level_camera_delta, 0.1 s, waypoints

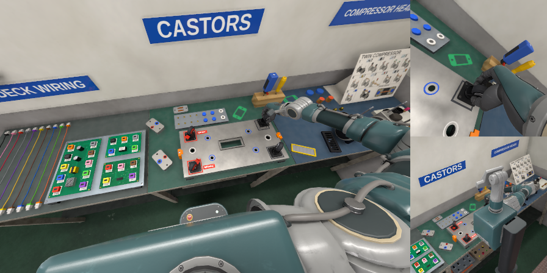R 340 615 471, -1 100 0, -18 0 98, 23, tips 15 26 124, 24 64 126, 6 65 125, -10 43 56, -22 41 51. Base. Head -10 60. Camera 718, 0 87 50, 100 0 0

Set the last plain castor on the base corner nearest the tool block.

R502503500500501499485t503529490i498485495m499487495r500500500l501499501 B500500500 E501500
